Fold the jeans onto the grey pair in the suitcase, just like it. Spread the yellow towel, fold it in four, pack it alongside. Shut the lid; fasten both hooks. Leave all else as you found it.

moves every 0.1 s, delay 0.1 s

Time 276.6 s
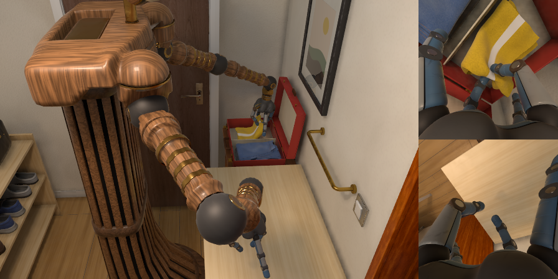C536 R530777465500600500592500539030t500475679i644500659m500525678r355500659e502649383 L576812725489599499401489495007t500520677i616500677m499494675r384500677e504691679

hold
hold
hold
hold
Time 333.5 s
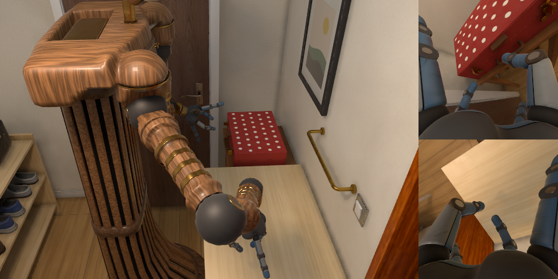C536 R530777465500600500592500539030t500475679i644500659m500525678r355500659e502649383 L499797705586550509510501400090t500555679i643500660m500445679r356500659e442751596

L495492485500503500500
L496494489500502500500
L498496493
L499498497
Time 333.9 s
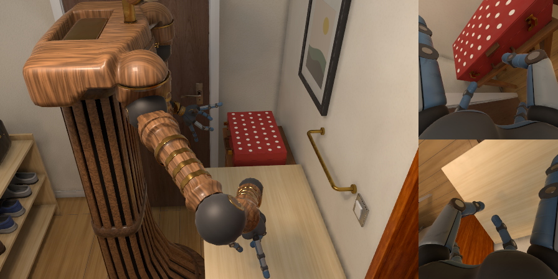C536 R530777465500600500592500539030t500475679i644500659m500525678r355500659e502649383 L497794698586550505506501400090t500555679i643500660m500445679r356500659e442750591

L499499500500501499500
hold
hold
hold
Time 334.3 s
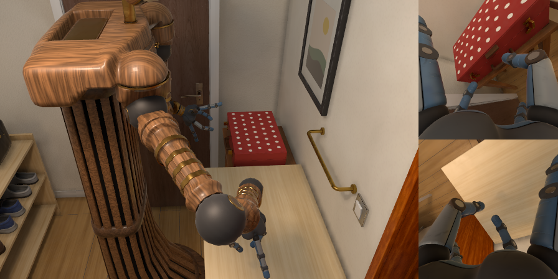C536 R530777465500600500592500539030t500475679i644500659m500525678r355500659e502649383 L497793697587550504505500400090t500555679i643500660m500445679r356500659e442750591

hold
hold
hold
hold
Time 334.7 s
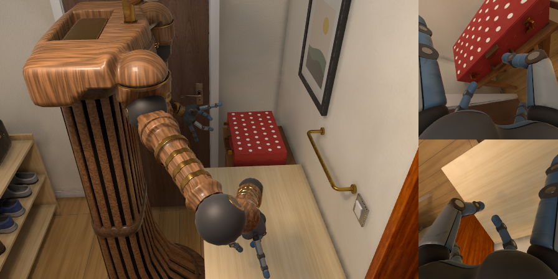C536 R530777465500600500592500539030t500475679i644500659m500525678r355500659e502649383 L497793697587550504505500400090t500555679i643500660m500445679r356500659e442750591

hold
hold
hold
hold
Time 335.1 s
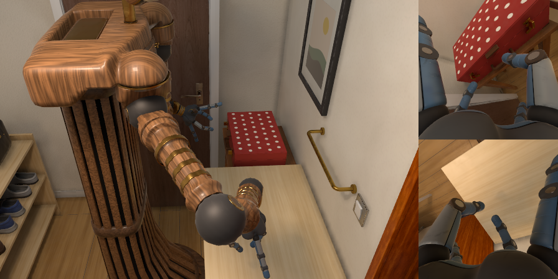C536 R530777465500600500592500539030t500475679i644500659m500525678r355500659e502649383 L497793697587550504505500400090t500555679i643500660m500445679r356500659e442750591

done
